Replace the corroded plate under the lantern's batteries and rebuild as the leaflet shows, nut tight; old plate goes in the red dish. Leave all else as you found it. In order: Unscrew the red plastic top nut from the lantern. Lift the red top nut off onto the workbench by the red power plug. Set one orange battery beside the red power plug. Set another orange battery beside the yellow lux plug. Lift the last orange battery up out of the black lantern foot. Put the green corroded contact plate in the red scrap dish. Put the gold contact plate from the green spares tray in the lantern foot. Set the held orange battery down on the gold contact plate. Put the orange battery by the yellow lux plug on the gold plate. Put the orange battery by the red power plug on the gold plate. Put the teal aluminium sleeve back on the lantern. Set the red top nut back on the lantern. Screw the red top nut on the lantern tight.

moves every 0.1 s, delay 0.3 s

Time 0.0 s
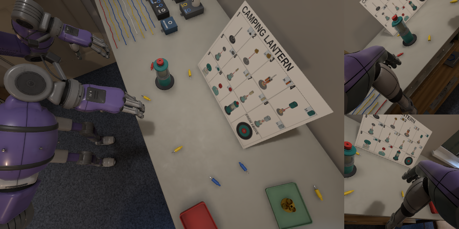C571 R455609291500600500600500504096t515488623i521606624m504606625r487607622e406585222 L409634359500600500400500496096t515512623i521394624m504394625r487393622e335638376

hold
B504500505
B516499518
B531499535
B545499552
B554500562
B557500566
B557500566
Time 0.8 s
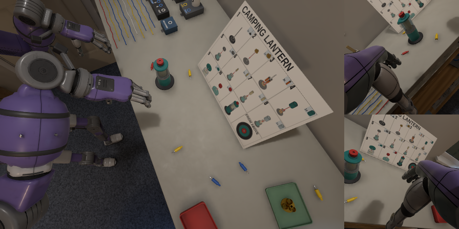C571 R462608300501600500599499511096t515488623i521606624m504606625r487607622e416585227 L411634365501600500401501489096t515512623i521394624m504394625r487393622e337638377

B550500558
B542500549
B528500533
B513500515
hold
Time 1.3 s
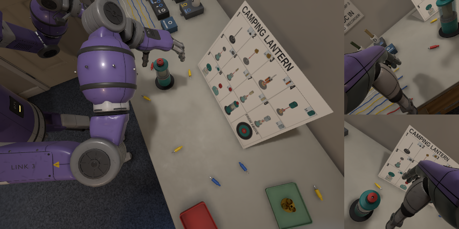C571 R486609336500600500594500533096t515488623i521606624m504606625r487607622e456585254 L421634388500600500406500467096t515512623i521394624m504394625r487393622e345638382

hold
hold
hold
hold
hold
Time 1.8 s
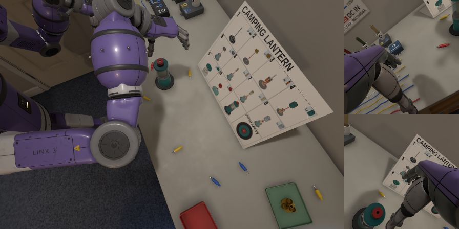C571 R488609343500600500593500537096t515488623i521606624m504606625r487607622e465585262 L421634392500600500407500463096t515512623i521394624m504394625r487393622e347638383

hold
hold
Li501500500r500507501
Li502500500m501500500r500533498
Lm502500500r502562474
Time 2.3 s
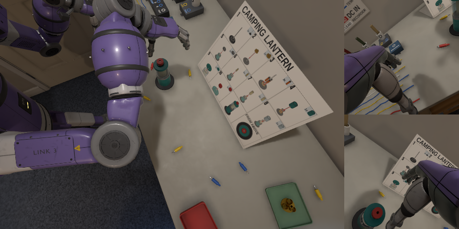C571 R488609343500600500593500537096t515488623i521606624m504606625r487607622e465585262 L422634392500600500407500463096t515512623i521394624m504394625r487393622e347638383

Li502500500r502556453
Lr504532449
Lr502508471
hold
Lr500500495
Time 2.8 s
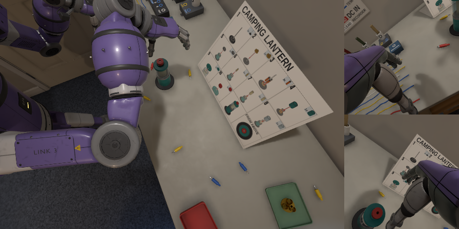C571 R488609344500600500593500537096t515488623i521606624m504606625r487607622e465585262 L422634392500600500407500463096t515512623i523395624m506394625r490457588e347638383

hold
Ri501500500r500494501
Ri502500500m501500500r500467498
Rm502500500r502438474
Ri502500500m502500500r502443453
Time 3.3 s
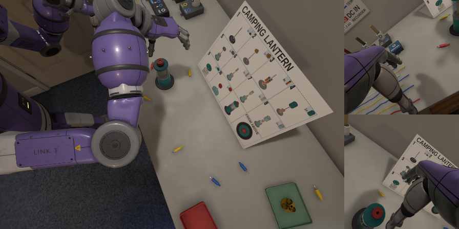C571 R488609344500600500593500537096t515488623i521606624m504606625r487607622e465585262 L422634392500600500407500463096t515512623i524395624m506394625r490460566e347638383

Rr504468449
Rr502492471
hold
Rr500500495
hold
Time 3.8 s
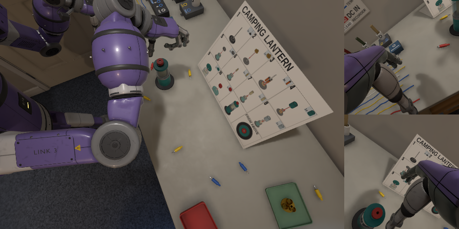C571 R488609344500600500593500537096t515488623i524605624m506606625r490540574e465585262 L422634392500600500407500463096t515512623i524395624m506394625r490460566e347638383

L504498498500501499500
L510495495500503498500
L517492491499505497500e512496509
L523489486499507496500e515493513
L527485482500509495500e520491515
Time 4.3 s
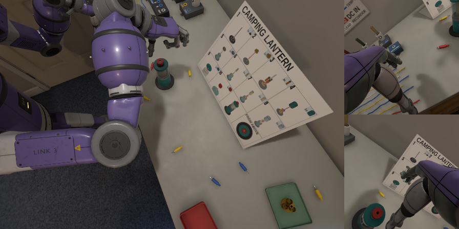C571 R488609344500600500593500537096t515488623i524605624m506606625r490540566e465585262 L423633392501600500407501464096t515512623i524395624m506394625r490460566e348638384

L531481477499511494500e525488516
L533479475499512494500e527485518
L534478471500513494500e529480520
L532478469500513495500e529477522
L529478469500513496500e530472523
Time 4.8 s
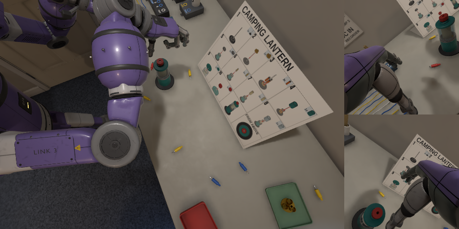C571 R488609344500600500593500537096t515488623i524605624m506606625r490540566e465585262 L437626382509600498403508479096t515512623i524395624m506394625r490460566e358634390

L525480470500512497500e528468523
L522483473501511499500e525465522
L518486476501509500500e522461521
L515489482501507502500e518458520
L512493488501505503500e514458519
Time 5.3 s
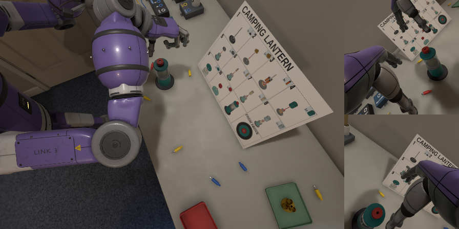C571 R488609344500600500593500537096t515488623i524605624m506606625r490540566e465585262 L453615366515599497401515502096t515512623i524395624m506394625r490460566e374621402

L509494495502502504500e510458517
L507496500501499504500e506458515
L506496505501497504500e502460513
L505498510500496504500e499464511
L504498512500495504500e497468509
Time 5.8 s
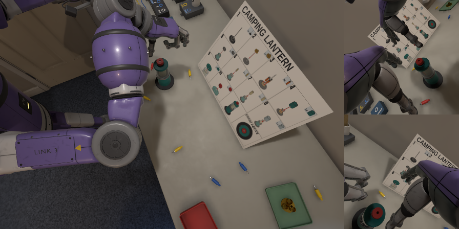C571 R488609344500600500593500537096t515488623i524605624m506606625r490540566e465585262 L459610360509600500401509511096t515512623i524395624m506394625r490460566e384599411

L503497514500494503500e495471507
L502496513500494502500e494476506
L501498512499495502500e494481505
L501499510499496502500e496486503
L501498508499497501500e496489502
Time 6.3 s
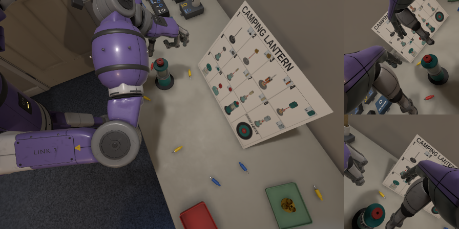C571 R488609344500600500593500537096t515488623i524605624m506606625r490540566e465585262 L461609365502600501400502502096t515512623i524395624m506394625r490460566e383581417

L500498504
hold
L500500500
L500500500
hold
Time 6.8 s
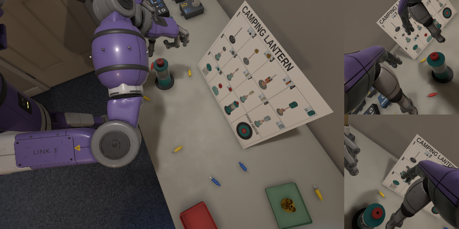C571 R488609344500600500593500537096t515488623i524605624m506606625r490540566e465585262 L461608369500600500400500497096t515512623i524395624m506394625r490460566e381574418

R500501499501500500500t500503501i500494501m500497500 L500500499t500497501i500506501m500503500
R500505497504500502500t500509501i500492501m500491500 L502501497500504500500t500491501i500512501m500509500
R499510493508500503500t500511501i500493501m500488500 L505503494500508500500t500488501i500514501m500512500
R499515489512500505500t500506500i500495500m500495500 L508504490500513500500t500489500i500512500m500512500
R499519487515500506500t500502500i500499500 L509506488500517500500t500489500i500511500m500512500
R498522486517500507500t500508501i500494500m500496500r500500499 L509506487500518500500t500487500i500511500m500512500
R498522485518500507500t500502500i500499500m500497500r499500500 L509506487500518500500t500486500i500511500m500512500
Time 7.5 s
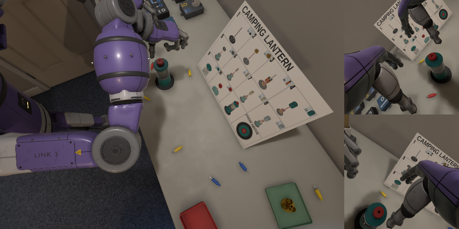C571 R488611343498600506593500537087t515496624i524598625m506598625r490540566e465588259 L462609368500600500400500502086t515504624i524406626m506402625r490460566e382574418

R498522486517500507500t500507501i500497500m500497500r500500499 L510505487500518500500t500488500i500512500m500512500
R498523487517500508500t500497500i500501500r500500501 L510506487500519500500t500489500i500505500m500511500
R499523489517500507500 L510506487500518500500t500497500i500505500m500505500
R499524490518500507500 L509506487500518500500t500498500m500504500e513502493
R499525491518500507500 L509506487500518500500t500501500i500501500m500501500e513502493
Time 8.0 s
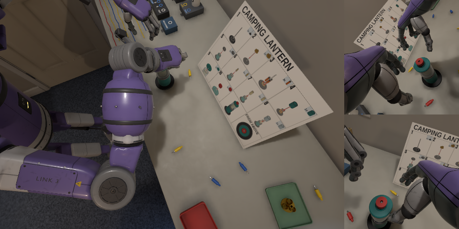C571 R486622336486593535593500537077t515502625i524593626m506594625r490540566e458601239 L467612361500600500406500534050t515486624i524423626m506420625r490460566e387577416

R500525492517500507500 L510506488500518499500t500493499i500504499m500504499r500500499e514504491
R500525494517499507500 L510506487499518500500t500498500i500500499m500501500r499500500e515505490
R500526496518500507500 L510506487499519500500t500495499i500502499m500502499r499500500
R500527496518500508500 L509507487500519500500t500501500i500498500m500499500r500500501
R500525497517500507500e491505493 L509505487500518499500
